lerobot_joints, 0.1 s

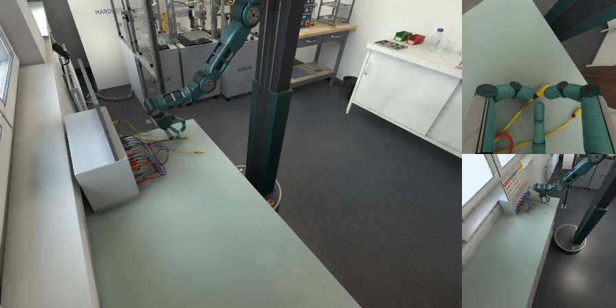R joints 0 33 52 -31 -104 -119, 434 -33 29, -57 14 -81, -18 94 29, 20, tips 0 -19 136, 16 9 136, -16 9 136. Torso joints 789. Base. Camera 770 1008 792, -41 -65 -64, -86 52 2
{"j1.pos": -0.1, "j2.pos": 32.9, "j3.pos": 51.6, "j4.pos": -30.6, "j5.pos": -104.0, "j6.pos": -119.1, "grip.pos": 14, "thumb_x.pos": 0.0, "thumb_y.pos": -18.6, "thumb_z.pos": 136.2, "index_x.pos": 15.8, "index_y.pos": 9.1, "index_z.pos": 136.0, "middle_x.pos": -15.8, "middle_y.pos": 9.1, "middle_z.pos": 136.0, "t1.pos": 789.1, "forward.pos": 0.0, "left.pos": 0.0, "turn_left.pos": 0.0}

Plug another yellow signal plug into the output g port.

{"j1.pos": -0.5, "j2.pos": 33.4, "j3.pos": 49.7, "j4.pos": -30.2, "j5.pos": -103.0, "j6.pos": -117.8, "grip.pos": 14, "thumb_x.pos": 0.0, "thumb_y.pos": -18.5, "thumb_z.pos": 135.8, "index_x.pos": 15.7, "index_y.pos": 9.6, "index_z.pos": 136.2, "middle_x.pos": -15.7, "middle_y.pos": 9.6, "middle_z.pos": 136.2, "t1.pos": 789.0, "forward.pos": 0.2, "left.pos": 0.0, "turn_left.pos": 0.0}
